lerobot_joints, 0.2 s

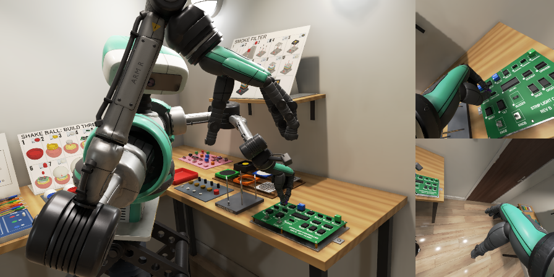R joints -21 80 95 117 99 -115 18, 299 -435 384, 0 -1 -100, 100 0 0, 96, tips 15 -12 123, 21 106 124, 4 106 125, -13 107 122, -28 104 102. L joints 102 18 -99 108 55 -104 123, 483 10 69, 4 3 -100, -82 -57 -5, 0, tips 15 -37 124, 16 -53 126, 7 -44 66, -9 -41 59, -21 -40 54. Torso joints 195. Base. Camera 216 -901 486, 4 98 -21, 99 -6 -9
{"right_j1.pos": -20.8, "right_j2.pos": 79.9, "right_j3.pos": 95.1, "right_j4.pos": 116.9, "right_j5.pos": 98.5, "right_j6.pos": -115.1, "right_j7.pos": 18.1, "right_grip.pos": 100, "right_thumb_x.pos": 14.9, "right_thumb_y.pos": -12.0, "right_thumb_z.pos": 123.1, "right_index_x.pos": 21.1, "right_index_y.pos": 105.6, "right_index_z.pos": 124.2, "right_middle_x.pos": 3.9, "right_middle_y.pos": 106.3, "right_middle_z.pos": 125.3, "right_ring_x.pos": -12.6, "right_ring_y.pos": 106.7, "right_ring_z.pos": 121.6, "right_little_x.pos": -28.2, "right_little_y.pos": 104.4, "right_little_z.pos": 102.2, "left_j1.pos": 101.8, "left_j2.pos": 18.0, "left_j3.pos": -99.1, "left_j4.pos": 107.8, "left_j5.pos": 55.5, "left_j6.pos": -103.8, "left_j7.pos": 122.9, "left_grip.pos": 0, "left_thumb_x.pos": 15.1, "left_thumb_y.pos": -37.3, "left_thumb_z.pos": 124.2, "left_index_x.pos": 16.3, "left_index_y.pos": -53.3, "left_index_z.pos": 125.9, "left_middle_x.pos": 6.5, "left_middle_y.pos": -43.7, "left_middle_z.pos": 66.1, "left_ring_x.pos": -9.4, "left_ring_y.pos": -40.9, "left_ring_z.pos": 59.4, "left_little_x.pos": -21.2, "left_little_y.pos": -40.2, "left_little_z.pos": 53.9, "t1.pos": 195.0, "forward.pos": 0.0, "left.pos": 0.0, "turn_left.pos": 0.0}

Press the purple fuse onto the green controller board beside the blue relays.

{"right_j1.pos": -20.8, "right_j2.pos": 79.9, "right_j3.pos": 95.1, "right_j4.pos": 116.9, "right_j5.pos": 98.5, "right_j6.pos": -115.1, "right_j7.pos": 18.1, "right_grip.pos": 100, "right_thumb_x.pos": 14.9, "right_thumb_y.pos": -12.0, "right_thumb_z.pos": 123.1, "right_index_x.pos": 21.1, "right_index_y.pos": 105.6, "right_index_z.pos": 124.3, "right_middle_x.pos": 3.9, "right_middle_y.pos": 106.3, "right_middle_z.pos": 125.3, "right_ring_x.pos": -12.6, "right_ring_y.pos": 106.7, "right_ring_z.pos": 121.6, "right_little_x.pos": -28.2, "right_little_y.pos": 104.3, "right_little_z.pos": 102.2, "left_j1.pos": 101.0, "left_j2.pos": 18.1, "left_j3.pos": -99.7, "left_j4.pos": 107.8, "left_j5.pos": 54.6, "left_j6.pos": -103.2, "left_j7.pos": 123.2, "left_grip.pos": 0, "left_thumb_x.pos": 16.1, "left_thumb_y.pos": -44.1, "left_thumb_z.pos": 122.8, "left_index_x.pos": 17.4, "left_index_y.pos": -46.2, "left_index_z.pos": 123.6, "left_middle_x.pos": 6.5, "left_middle_y.pos": -43.7, "left_middle_z.pos": 66.0, "left_ring_x.pos": -9.5, "left_ring_y.pos": -41.0, "left_ring_z.pos": 59.3, "left_little_x.pos": -20.9, "left_little_y.pos": -39.7, "left_little_z.pos": 54.5, "t1.pos": 195.0, "forward.pos": 0.1, "left.pos": 0.0, "turn_left.pos": 0.0}
